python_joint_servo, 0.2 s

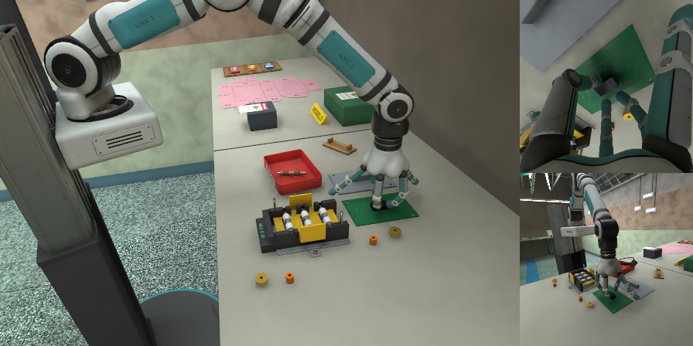R joints 32 63 72 0 46 78, 610 -346 35, 0 0 -100, -35 -94 0, 34, tips 0 -25 146, 108 -36 133, 15 20 146, -15 20 146, -113 -37 129. Torso joints 796. Base. Camera 63 -825 555, 36 77 -52, 88 -47 -9
arm.servo_j([0.564, 1.092, 1.249, 0.002, 0.799, 1.364])
arm.gripper.move(0.034)
arm.move_thumb(0.000, -0.025, 0.146)
arm.move_index(0.108, -0.036, 0.133)
arm.move_middle(0.015, 0.020, 0.146)
arm.move_ring(-0.015, 0.020, 0.146)
arm.move_little(-0.113, -0.037, 0.129)
torso.move(0.796)
base.move(0.000, 0.000, 0.000)

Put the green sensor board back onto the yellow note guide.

arm.servo_j([0.565, 1.122, 1.233, 0.006, 0.787, 1.359])
arm.move_index(0.112, -0.037, 0.129)
arm.move_middle(0.014, 0.020, 0.146)
arm.move_little(-0.114, -0.037, 0.128)
